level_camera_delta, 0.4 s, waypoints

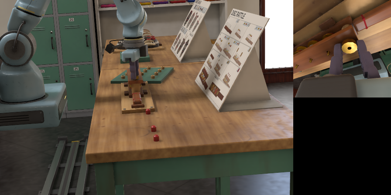R -55 319 1589, 0 100 0, -23 0 -97, 25. Base. Camera 405, -1 25 97, 100 6 0

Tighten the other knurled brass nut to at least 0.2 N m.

R509501495500592500476 B500500500
